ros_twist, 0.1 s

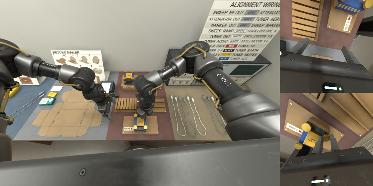R 367 -61 91, 0 -3 -100, 66 -75 2, 24. L 404 151 123, -2 -21 -98, -100 8 0, 110. Base. Head -4 54. Camera 124 -5 687, 58 -5 -81, -8 -100 0

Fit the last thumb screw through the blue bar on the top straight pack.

right_twist: {linear: {x: 0.000, y: 0.000, z: 0.000}, angular: {x: 0.00, y: 0.00, z: 0.00}}
right_gripper: {position: 0.039}
left_twist: {linear: {x: 0.000, y: 0.000, z: 0.000}, angular: {x: 0.00, y: 0.00, z: 0.00}}
left_gripper: {position: 0.110}
cmd_vel: {linear: {x: 0.000, y: 0.000}, angular: {z: 0.00}}
head: {pan: 0.00, tilt: 0.00}
